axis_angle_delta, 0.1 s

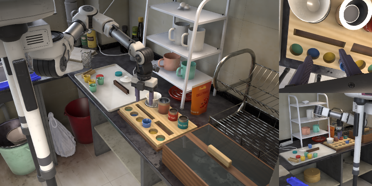R 608 -100 108, 0 0 -100, 48 -88 0, 57. Base. Camera 14 -985 784, 46 72 -51, 84 -54 -1

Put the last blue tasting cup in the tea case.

position: 2.3 4.6 0.2; rotation: 0.10 0.08 -0.99 2.0
base: 0.0 0.0 0.0
